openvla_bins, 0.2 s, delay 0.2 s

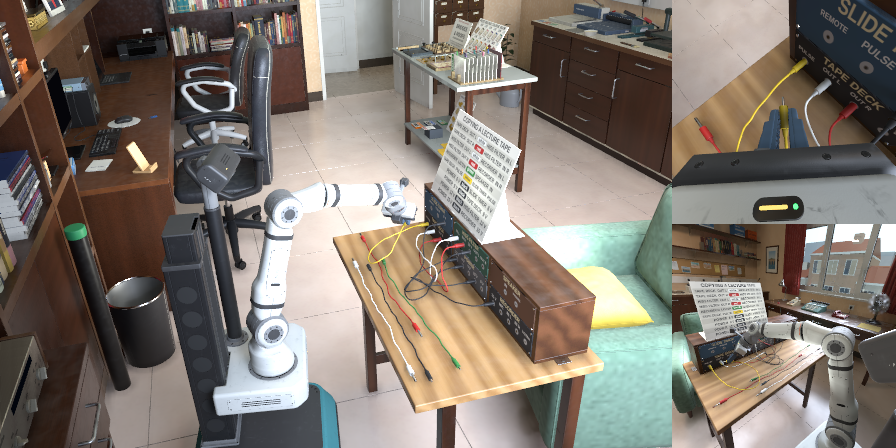R 247 -11 2133, 31 38 87, 91 14 -39, 10. Camera 1862, -7 -88 -47

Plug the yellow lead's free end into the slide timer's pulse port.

133 125 125 130 154 142 12
